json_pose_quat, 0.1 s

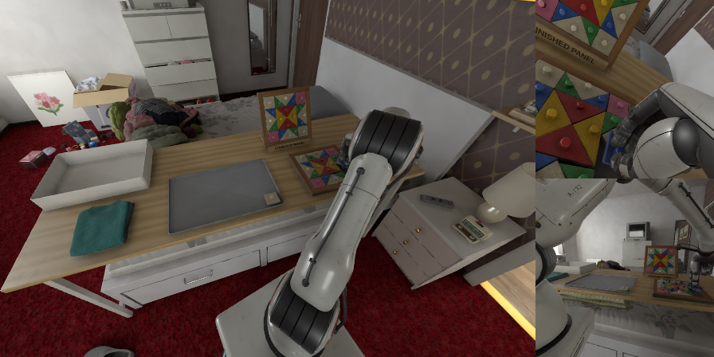R 470 -596 76, 4 -2 -100, 90 -43 5, 6, tips 21 53 177, 34 80 178, 8 80 178, -14 59 86, -30 57 78. Base. Camera 10 113 728, 60 -35 -72, -50 -86 0
{"arm": {"position": [0.470, -0.596, 0.076], "rotation": [0.020, 0.847, 0.531, 0.012], "gripper": 0.006, "thumb": [0.021, 0.053, 0.177], "index": [0.034, 0.080, 0.178], "middle": [0.008, 0.080, 0.178], "ring": [-0.014, 0.059, 0.086], "little": [-0.030, 0.057, 0.078]}, "base": [0.000, 0.000, 0.000]}

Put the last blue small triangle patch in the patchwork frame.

{"arm": {"position": [0.470, -0.596, 0.075], "rotation": [0.018, 0.845, 0.535, 0.011], "gripper": 0.000, "thumb": [0.021, 0.056, 0.176], "index": [0.033, 0.078, 0.177], "middle": [0.008, 0.079, 0.177], "little": [-0.030, 0.057, 0.077]}}
